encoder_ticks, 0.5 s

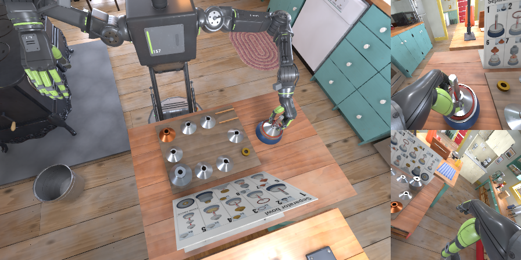R joints 7 120 31 111 -66 79 -146, 368 -325 383, 0 0 -100, 100 0 0, 96, tips 15 -12 123, 21 106 124, 4 106 125, -13 107 122, -28 104 102. L joints 41 84 -47 103 69 -42 63, 508 428 81, 23 -40 -89, -88 -48 -1, 15, tips 15 -25 124, 15 -67 125, 7 -44 65, -10 -42 58, -21 -41 53. Torso joints 400. Base. Camera 825 -18 827, -43 10 -90, 19 98 1
2131,3415,2402,3312,1294,2946,391,96,15,-12,123,21,106,124,4,106,125,-13,107,122,-28,104,102,2518,3008,1510,3220,2829,1572,2763,15,15,-25,124,15,-67,125,7,-44,65,-10,-42,58,-21,-41,53,400,0,0,2048

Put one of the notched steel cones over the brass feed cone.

2131,3415,2402,3312,1294,2947,391,96,15,-12,123,21,106,124,4,106,125,-13,107,122,-28,104,102,2523,3007,1513,3223,2828,1554,2768,23,15,-20,124,15,-73,125,7,-44,65,-10,-42,59,-21,-41,54,400,0,0,2048
